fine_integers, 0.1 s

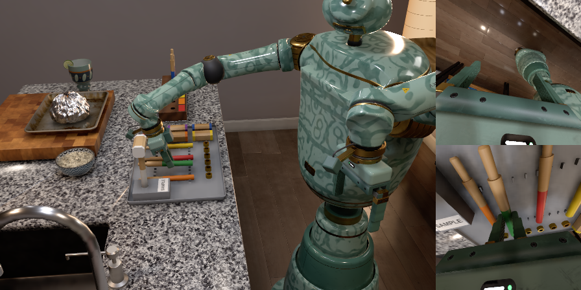R 530 -233 47, -31 8 -95, -29 -96 1, 17. L 297 403 273, 0 0 -100, 0 -100 0, 110. Base. Camera 776 964 837, -28 -81 -52, -94 34 -2
52969,-23290,4722,-30352,4510,4979,1663,29727,40251,27273,31416,-7,-50,11000,0,0,0

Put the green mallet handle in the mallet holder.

52596,-27318,7093,-30945,5512,3450,0,29683,40198,27299,31418,-7,-43,11000,-7,25,1
